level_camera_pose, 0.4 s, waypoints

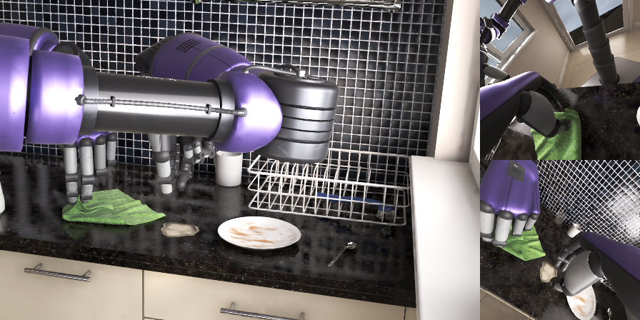R -144 478 1465, 0 100 -1, 19 1 98, 34, tips 26 52 218, 41 112 219, 11 112 219, -17 70 115, -37 68 104. L -389 535 1554, 1 100 0, -40 0 92, 45, tips 26 -46 218, 41 -117 219, 11 -118 219, -17 -70 115, -37 -68 104. Camera 614, 1 27 96, 100 -4 0
R464620616500600499519501598034t500500500i500500500m500500500r500500500l500500500 L403634639501600500460500592045t500500500i500500500m500500500r500500500l500500500

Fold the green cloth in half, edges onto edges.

R464620618500600500522500597045t500494500i500505500m500505500 L405626646500600500443501582046i500500501l500499500
